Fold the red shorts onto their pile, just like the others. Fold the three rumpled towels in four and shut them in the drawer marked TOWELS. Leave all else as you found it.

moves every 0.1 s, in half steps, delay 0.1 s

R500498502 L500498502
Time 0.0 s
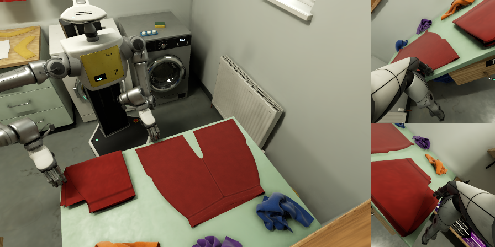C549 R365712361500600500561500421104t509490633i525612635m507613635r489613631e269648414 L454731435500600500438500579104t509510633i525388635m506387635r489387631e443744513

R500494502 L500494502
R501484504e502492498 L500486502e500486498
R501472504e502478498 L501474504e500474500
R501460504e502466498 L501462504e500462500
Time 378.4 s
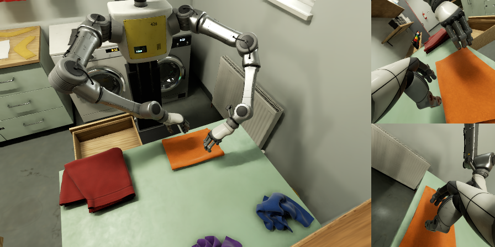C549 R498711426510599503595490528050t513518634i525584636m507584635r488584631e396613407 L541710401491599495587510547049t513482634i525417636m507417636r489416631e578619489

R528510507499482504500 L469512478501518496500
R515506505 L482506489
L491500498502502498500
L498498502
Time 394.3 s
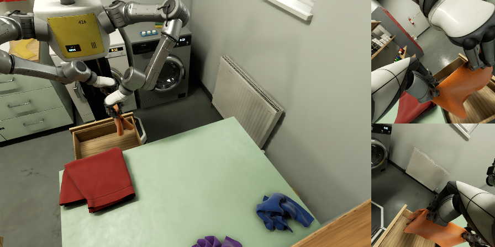C549 R407686461504600502592496538002t516535634i525553635m507554637r488552631e321590407 L419685429496600499592504539002t516464634i526446636m506445637r489448632e490587492

Rt506545477 Lt506456477
Rt506545477 Lt506456477
Rt506545477 Lt506456477
R498510502501500496500t506545477 L500510502501500496500t506456477
R500524502502500491500t506545477 L504524501504500491500t506456477
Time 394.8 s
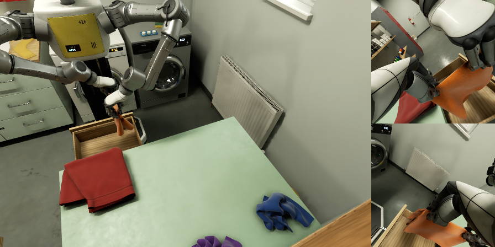C549 R407686461504600502592496538002t516535634i525553635m507554637r488552631e321590407 L419685429496600499592504539002t516464634i526446636m506445637r489448632e490587492

R500542498506500487500t506545477 L506542499505500485500t506456477
R501556496508500480500t506545477 L506556499508500480500t506456477
R500568498511500475500t506545477 L504566499510502476500t506456477
R498574498511502473500t506545477 L502570500509502474500t506456477
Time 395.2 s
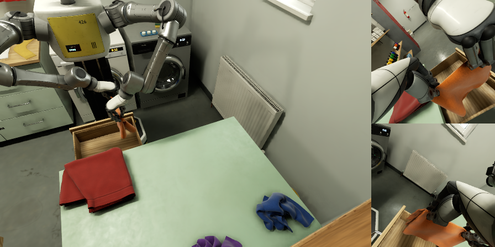C549 R408693461512599505591487538002t516536634i525553635m507555637r488552631e315608404 L421694429505600503592494539002t516464634i526446636m506445637r489448632e485586486

R495576497511502473500t506545477 L500572498509500474500t506456477
R496576499511502473500t506544477 L498572498511500473500t506456478
R496576499509500474500t506544477 L498570498511502473500t506456478
R494576499509500474500t506544477i492474486 L496570499509502474500t506456478
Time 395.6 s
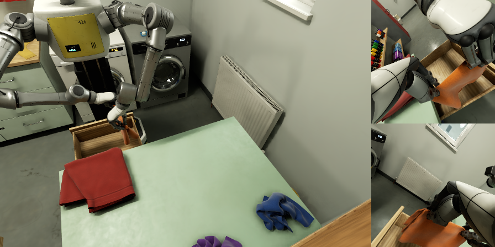C549 R409708461530595513588468536002t516536634i525554636m507555637r488552631e300640407 L423709429523597510589475537002t516464634i526447635m506445637r489448632e471587471

R487576496508502480500t506544477 L489570498506500478500t506455477
R481576496507502484500t506544477 L483570495505500485500t506455477
R474576493506500487500t506544477 L474570491504500487500t506455477e443560460
R465574488504500489500t506544477 L467570488502502489500t506455477e444568464
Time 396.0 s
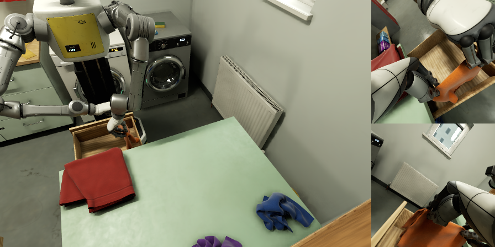C549 R408722460541589517583455534002t516537634i526554636m507556638r488552632e287665419 L422722429536592515585461535002t516464634i526447635m506446637r489448632e454594459

R458566484502502491500t506544477 L460562485502502491500t506455477e445564470
R454558483t506544477 L454552485t506455477e448560475
R447548480t506544477 L447542480t506455477e456552482
R440540477498500502500t506544477 L443536479496500503500t506455477e467554486
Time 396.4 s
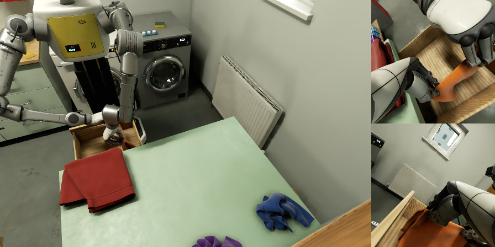C549 R400737457548586519579448533002t516537634i526554636m507556638r488552632e277675429 L413737425542589518582454533002t516464634i526447635m506446637r489448632e443606453

R440540477496500509500t506544477 L442536477494500509500t506455477e491564498
R445542480495500515500t506544477 L447540478493500516500t506455477
R451546481492500522500t506544477 L451546481490500520500t506455477
R454550483490500524500t506544477 L456550484488500523500t506455477
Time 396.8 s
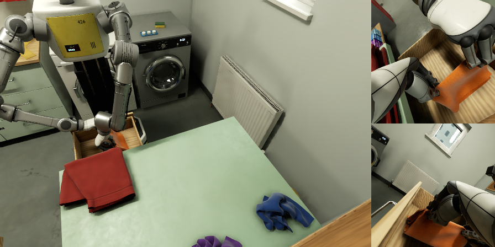C549 R388746452544588517582453534002t516537634i526554636m507556638r488552632e271673431 L401746420537591516585460534002t516464634i526447636m506445637r489448632e439618452

R454550485490500524500t506544477 L458550484489500525500t506456477
R457548486491500526500t506544477 L458548486489500527500t506456477
R461542487489498527500t506544477 L463544487489500527500t506456477
R467538488489498525500t506544477 L469540488487500525500t506456477
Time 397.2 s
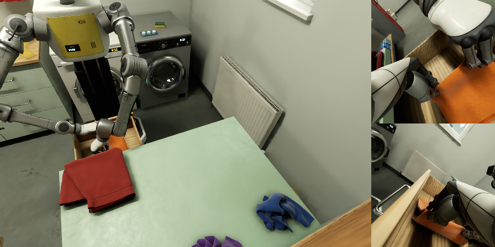C549 R377757448528595511588470536002t516537634i526553636m507555637r488552631e272668426 L390757416521597510590477537002t516464634i526446636m506445637r489448632e445637457

R474530491492500520500t506544477 L478530490488500521500t506456477
R480520494495500517500t506545477 L482522493491500516500t506456477
R487510498496500511500t506545477 L491512498494500511500t506456477
Rt506545477 L498504500497500505500t506456477
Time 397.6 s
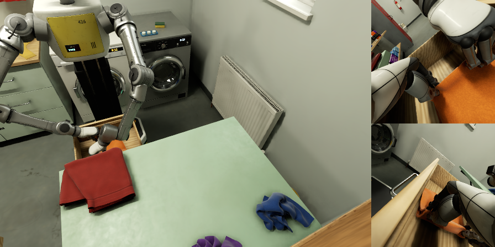C549 R371764445513599505592485538002t516536634i526553635m507555637r488552631e276663421 L384764413507600503592492538002t516463634i526446636m506445637r489448632e449654465

R498500502t506545477 Lt506457477
Rt506545477 Lt506457477
Rt506545477 Lt506457477
R498500500t506545477 L498498500t506457477
R496500499t506545477 L496500499t506457477
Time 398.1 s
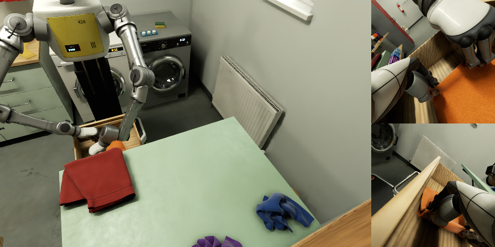C549 R370765444512599505592487538002t516536635i526553635m507555637r488552631e277662421 L384765413505600502592494538002t516463634i526446636m506445637r489448632e450656466

R493502495t506545477 L493504495498500502500t506457477
R491506494498500502500t506545477 L491504494t506457477
R488508492t506545477 L488506492t506457477
R488506492t506545477 L488504490t506457477
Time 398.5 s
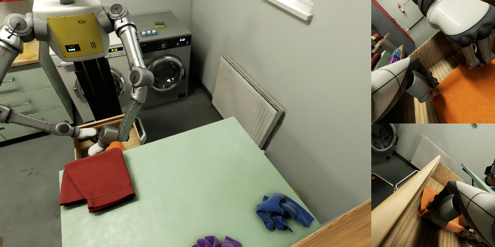C549 R369766443511599504592488538002t516536635i526553635m507555637r489552631e277662421 L382766412504600502592495538002t516463634i526446636m506445638r489448632e448658466

R489506494500500502500t506545477 L491504494t506457477
R491504496t506545477 L493502495498500502500t506457477
Rt506545477 L496502499t506457477
Rt506545477 Lt506457478
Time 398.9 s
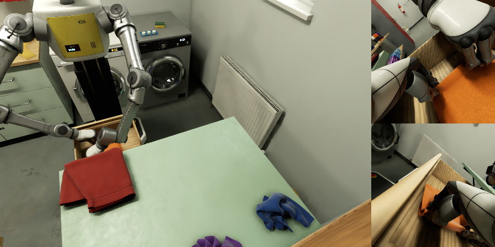C549 R366767441510599504592489538002t516536635i526553635m507555637r488552631e276662421 L380767410504600502592496538002t516463634i526446636m506445638r489448632e445660466

Rt506545477 Lt506457478
Rt506545477 Lt506457478
Rt506544478i492475487 Lt506457479
Rt505537483i494482491m499488493r500503500 Lt504464484i494520490m499512492r500497500
Rt502517494i498499498m500502497r500509500 Lt501484495i497503497m500498497r500489501
Rt500500499i500511501m500512498r500513500 Lt499502499i500488500m500486500r500484500
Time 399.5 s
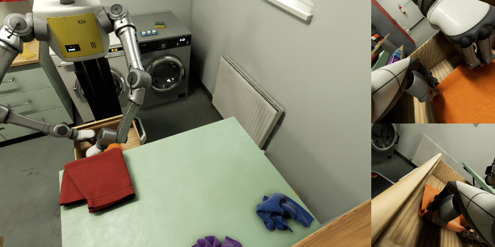C549 R366767441510599504592489538002t516536635i525552635m507555637r489552631e276662421 L380767410503600501592496538002t516463634i526445636m506444638r489448632e445661467

Rt499495500i500516500m499513498 Lt499507500i500488499m501486499
Rt499493500i499515499m499512499r500510500 Lt498510501i500487499m500489498r500491499
Rt499493500i498512498r500507500 Lt498509501i499492499m500496498
Rt500498500i499504500m500502501 Lt500503500i500498500m500500499
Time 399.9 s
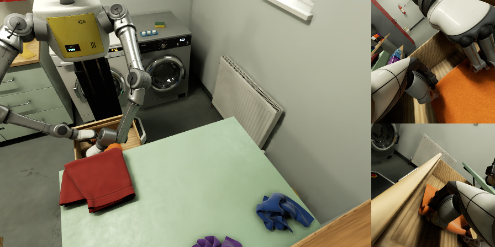C549 R366767441510599504592489538019t516533634i525568636m506569635r488565631e276662421 L380767410503600501592496538020t516467634i525432635m507430636r489432632e445661467

Ri500499500 Lt500499500r500499500
Rt501507499i501500500m501500500r500499500 Li500499500m500499500
Rt502516497i500495499m500497499r500498500 Lt501492499i499501499m500501500r500503500
Rt502521494i499492498m500495498 Lt501487497i499504499m500502500
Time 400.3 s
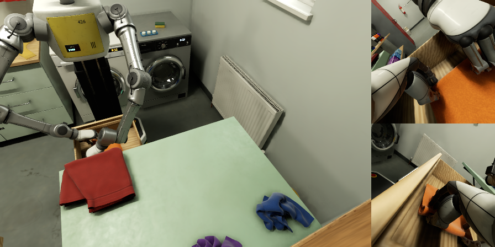C549 R366767441510599504592489538024t515531634i525572635m506571636r488570631e276662421 L380767410503600501592497538024t515469634i525429635m507430635r489430631e445661467

Rt501515495i499493498m499496498 Lt501486496i499506498m500504499
Rt500506498i500496499m500497499r500498500 Lt500492497i500504499
Rt499501500i500499500m500499500 Lt499499500i500501500m500501500r500502500
Rt499498501i500500501m500500501 Lt499503501i500499501
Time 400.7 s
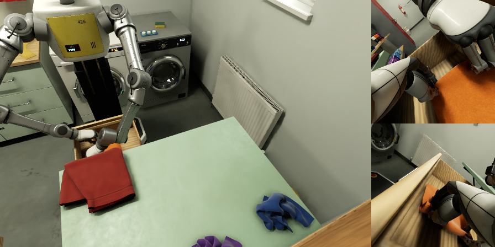C549 R366767441510599504592489538008t518544631i524569634m506568634r488567631e276662421 L380767410503600501592497538008t518457631i524433634m506432634r489433631e445661467

R502498502t499497501i500501500 L502498502t499505502i500498501m500499501r500501500
Rt499497501r500499500 Lr500501500
Rt499497501i500501500 Lt499503501
Rr500499500 L501498504t499502501
Rt499498501 Lt499502501
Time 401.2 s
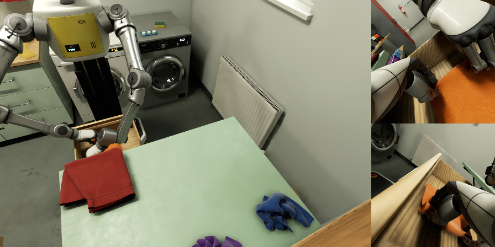C549 R366767441510599504592489538014t517540633i525570635m506568635r489566631e276662421 L380767410503600501592497538014t517462633i524431635m507431635r489435631e445661467

hold
Ri500501500 Lr500501500
Rt500499500
R500496502 L500494502
R496486501498500502500 L498486500
R494476499497500505500 L496474499498500502500t500501500
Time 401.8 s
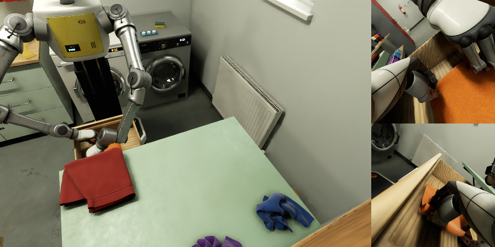C549 R366767441510599504592489538017t516537634i525571635m506568635r489565631e276662421 L380767410503600501592497538016t516463634i524431635m507431635r489436631e445661467

R496464499497500505500 L494464499497500507500
R496456503499500504500 L496456503497500507500t499505500i501499501m500499500r500494500
R501450506499500504500t499495500i500498500m500501500r500504500 L501450506499500504500
R504448509499500504500r500505500 L504446509499500504500
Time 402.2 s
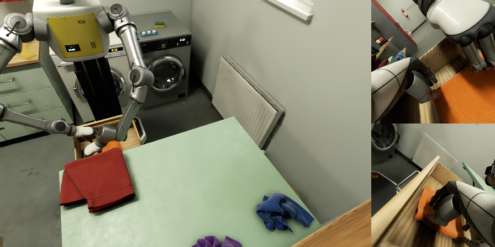C549 R365759441507600503592493538017t516537634i525571635m506568635r489565631e276654417 L379759410500600500592500538019t516466634i525430635m507431635r489433631e449656466

R506446511499500504500 L508446511r500498500
R511446512499500504500 L511446514499500504500
R513446512499500504500 L513446512
R514448509 L514448509
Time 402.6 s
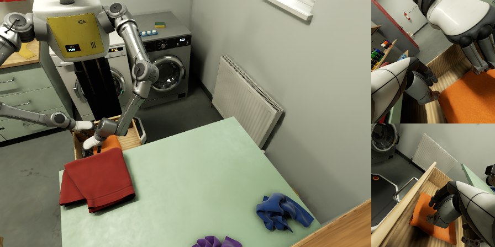C549 R366748443504600501592496538021t516532634i525569635m506569635r488570631e279644412 L380748412498600498592503538022t515468634i525430636m507430635r489430631e456647465

R516450509 L514450509
R516450509 L516450509
R518450511 L520450510
R520450510 L521450512
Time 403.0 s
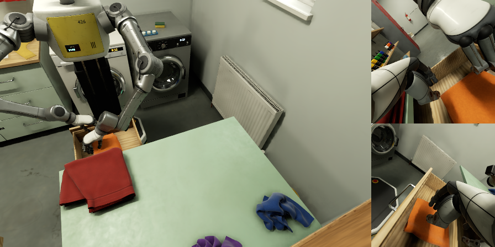C549 R369739444504600501593496538021t516532634i525569635m506569635r488570631e282635408 L383739413497600498592503538022t515468634i525430636m507430635r489430631e461637464

R525452511e536456485 L523450512
R525452513e540456486 L525452511
R527454513e534456487 L527454513
R527454513e533464492 L527454513
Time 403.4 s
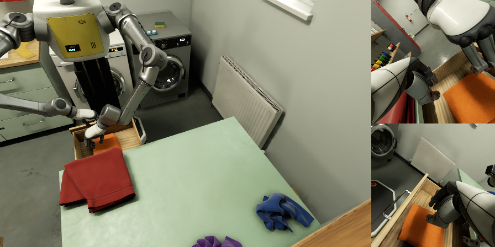C549 R374728446504600501593496538021t516532634i525569635m506569635r488570631e288626406 L388728415497600498592503538022t515468634i525430636m507430635r489430631e466627465

R527456513e529464492 L527456513
R525462513e527472495 L525462511
R520470510 L520470510
R514480509 L514480508
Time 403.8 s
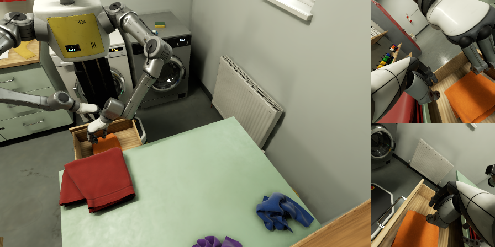C549 R380720449503600501593496538021t516532634i525569635m506569635r488570631e294619404 L394720417497600498592503538022t515468634i525430636m507430635r489430631e472619468

L505490505
hold
hold
L500498502
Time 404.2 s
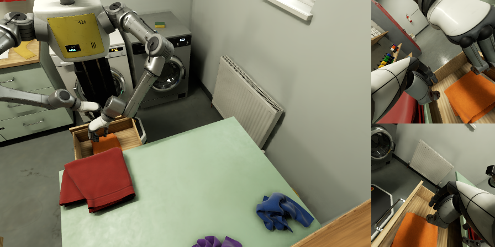C549 R381718449503600501593496538021t516532634i525569635m506569635r488570631e296617404 L395718418497600499592503538022t515468634i525430636m507430635r489430631e473617469

hold
R500496500t499496500i500504500m500504500r500503500 L505496505t500503500i500498500m500497500r500497500
R496490493500506500500t499493500i500507500m500507500r500507500 L514492511498498502500t499506500i500494500m500494500r500494500
R493482485500512498500t498490500i500510500m500510500r500510500 L528488517499494504500t499509500i500491500m500491500r500491500
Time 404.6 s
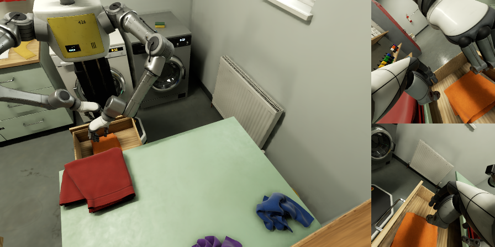C549 R381718449503600501593496538025t515530634i525571635m506571635r488572631e296617404 L396718418497600499592503538024t515470634i525429636m507429635r489428631e474617470

R492476479500516498500t498489500i500511500m500511500r500511500 L541482524497492505500t498511500i500489500m500489500r500489500
R491470473500518498500 L551478531497490505500i500492500r500491500
R490468467499522496500 L560474535497488505500m500495500r500495500
R487466466499524496500 L564474536497488507500
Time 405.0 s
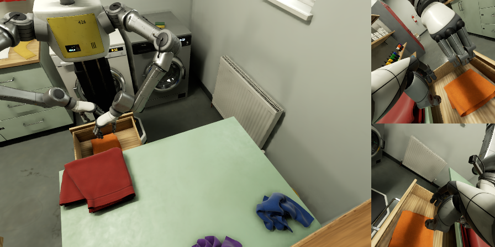C549 R379713443505600501596495526048t513519634i525583635m506583635r488584631e289615404 L405714423494600496590507544047t513481634i525418636m507417635r489417631e482615477

R485466464501524496500 L564474536497488507500t500501500
R487466464502524498500 L564474536497488507500
R487466464502524498500 L564474536497486505500
R487464466499524496500 L562476537497486505500
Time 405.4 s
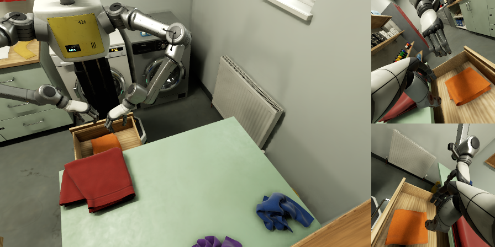C549 R377706435508600501599492509049t513518634i525584635m506583635r488584631e279612407 L418709430490599493585512552049t513482634i525417636m507416635r489416631e495614493

R488466468499522496500 L558476536497488507500
R488472472500520498500 L551478531499490506500
R491478477500516498500 L540484525499492504500
R493484485500510498500 L527490515
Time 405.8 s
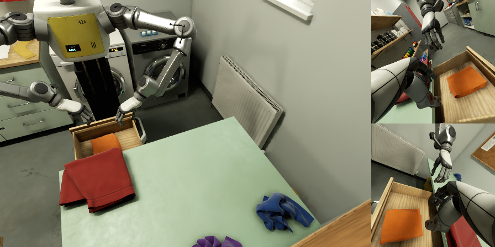C549 R374699429510600500599490493049t513518634i525584635m506583635r488584631e271609410 L429704436487599490579517559049t513482634i525417636m507416635r489416631e503613509

L512494508
hold
hold
hold
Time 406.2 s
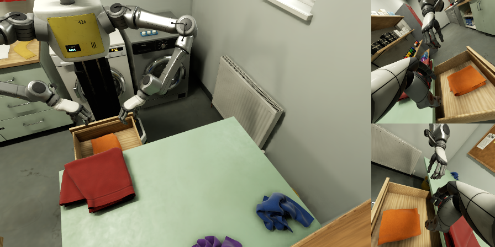C549 R374698427510599499599490490049t513518634i525584635m506583635r488584631e269608410 L432703438486599490579517559049t513482634i525417636m507416635r489416631e505613514

hold
hold
L498498500
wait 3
R500494492500506500500 L504494497500492500500
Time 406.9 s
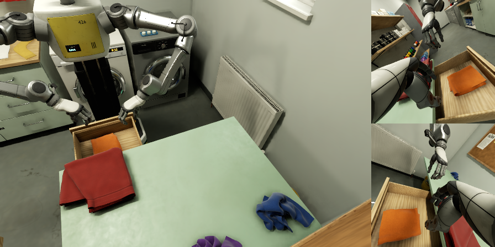C549 R374698427510599499599490490049t513518634i525584635m506583635r488584631e269608410 L432703437486599490579517559049t513482634i525417636m507416635r489416631e505613514

R502490479498510498500 L510488490500486500500
R506484468498516498500 L519480482498480500500
R506482460500520498500e500492500 L524476479498474500500
R507478452499524496500e500486500 L528474476498470500500
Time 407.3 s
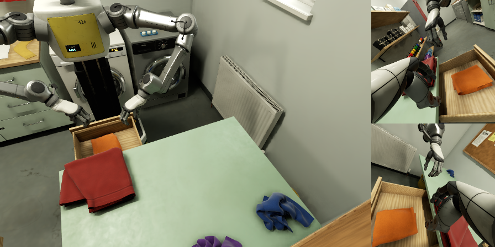C549 R375696422511599498598489482049t513518634i525584635m506584635r488584631e269608411 L435701434487598488572518567049t513482634i525417636m507416635r489416631e505611514

R506478448497526496500e500490500 L529472472498468500500
R508478446497526496500 L529470472498466500500
R508476447497526496500 L529470472498466500500
R508474447497526496500 L529470472500466500500e486454478
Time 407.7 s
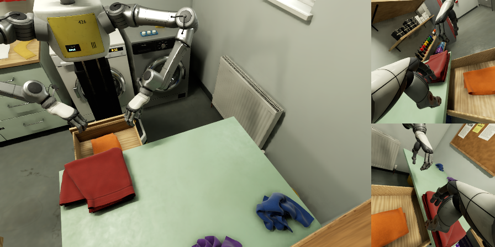C549 R377692411513599495593486465049t513518634i525584635m506584635r488584631e269605411 L441695428490598484554519582049t513482634i525417636m507416635r489416631e505604515

R508476447498526498500 L529470470500466498500
R508476447497526496500 L529468470498466498500
R508478447495528497500 L529470472498466500500
R508476447495528497500e521492494 L529472472498468500500
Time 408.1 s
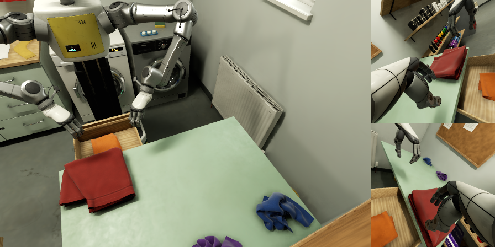C549 R378687399513599491584484448049t513518634i525584635m506584635r488584631e270604411 L448689422494598482532519593049t513482634i525417636m507416635r489416631e502595511

R510476447497526496500 L529470472500468498500
R508476447497526496500 L529470472500466498500
R506476448498526498500 L529470472500466498500e484476479
R506476450498524498500 L527472472498468498500e491490485
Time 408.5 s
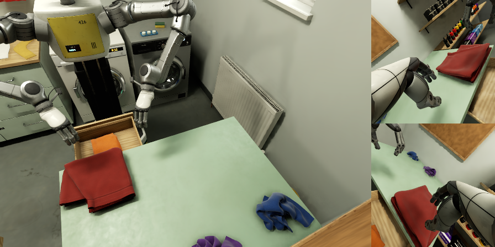C549 R380682387513598487572482433049t513518634i525584635m506584635r488584631e273602410 L455683415498598480509520598049t513482634i525417636m507416635r489416631e498586508

R510478455498522498500 L526476477498472498500e493494487
R508484466498518498500 L521480482500476498500e493498487
R503488475498514498500 L514484487500482498500
R500492488498508498500 L505490493
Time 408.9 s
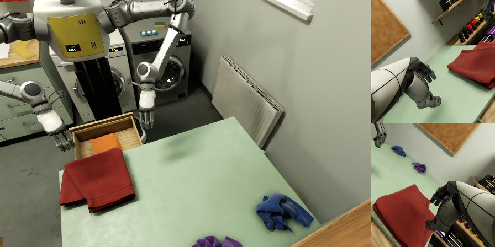C549 R382679378512598485561481423049t513518634i525584635m506584635r488584631e277600409 L460679410502598480490520597049t513482634i525417636m507416635r489416631e497584506

R499494496
hold
hold
hold
B503503500
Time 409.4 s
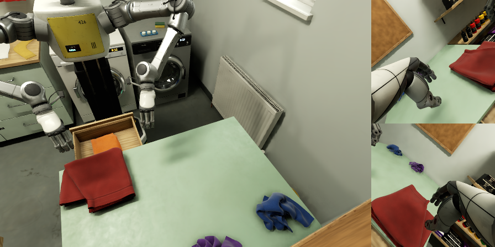C549 R382678377512598484559480422049t513518634i525584635m506584635r488584631e278600408 L460678409503598480488521597049t513482634i525417636m507416635r489416631e497584506

B509509500
B515516499
B521523499
B528529500
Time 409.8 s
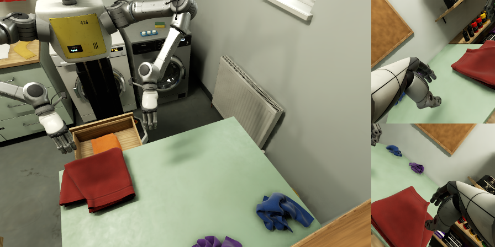C549 R387678375513598484559479422049t513518634i525584635m506584635r488584631e282600407 L465678407503598480488521597049t513482634i525417636m507416635r489416631e501584504

B533535500
B538539499
B542544499
B545547499
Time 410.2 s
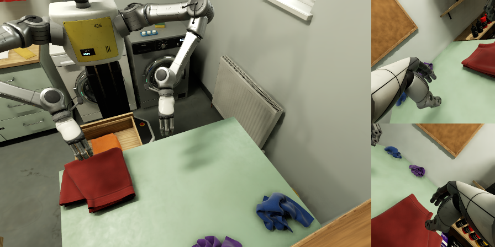C549 R406678367512598484559479422049t513518634i525584635m506584635r488584631e300600400 L485678399503598480488521597049t513482634i525417636m507416635r489416631e519584497

B548550499
B550552499
B551553499
B550553499
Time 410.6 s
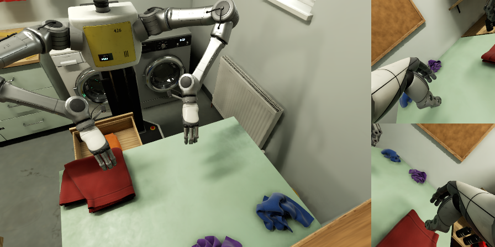C549 R433678357512598484559479422049t513518634i525584635m506584635r488584631e325600390 L512678389503598480489521597049t513482634i525417636m507416635r489416631e545584486

B549552500
B547550499
B545547499
B541543499
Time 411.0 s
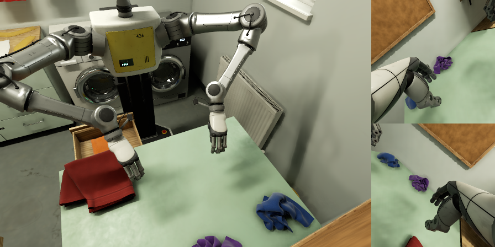C549 R457678347512598484559480422049t513518634i525584635m506584635r488584631e353600380 L536678379503598480489521597049t513482634i525417636m507416635r489416631e573584475

B538539500
B533534500
B527529499
B521522499
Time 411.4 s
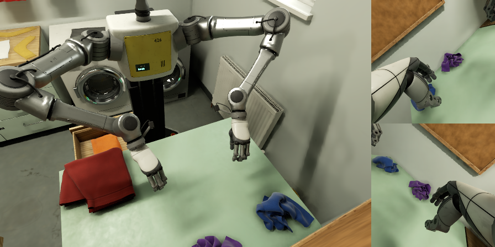C549 R481678338512598484559480422049t513518634i525584635m506584635r488584631e374600371 L559679370502598480489521597049t513482634i525417636m507416635r489416631e594584467

B515516500
B509509500
hold
hold
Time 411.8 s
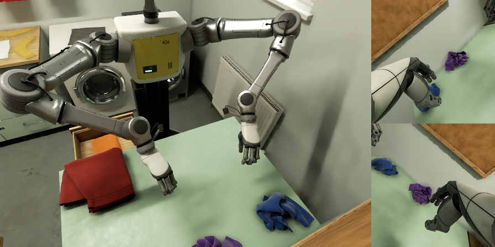C549 R488678335512598484559480422049t513518634i525584635m506584635r488584631e383600368 L566678367502598480489521597049t513482634i525417636m507416635r489416631e603584463

hold
hold
hold
R502506491 L500506490e500516488
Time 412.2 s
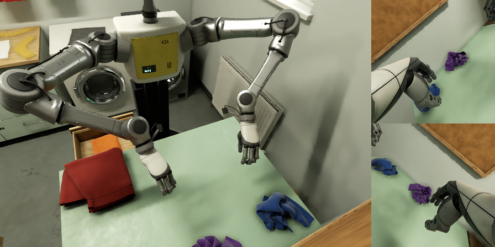C549 R487678335512598484558479422049t513518634i525584635m506584635r488584631e383600368 L566678367503598479489521597049t513482634i525417636m507416635r489416631e603584463

R500512480500498500500 L495512476500502500500e498526478
R500520467502498502500 L492520461502502500500e491532463
R500528457502498502500 L490526451502502500500e482530451
R500532449502496502500 L489530443502504502500
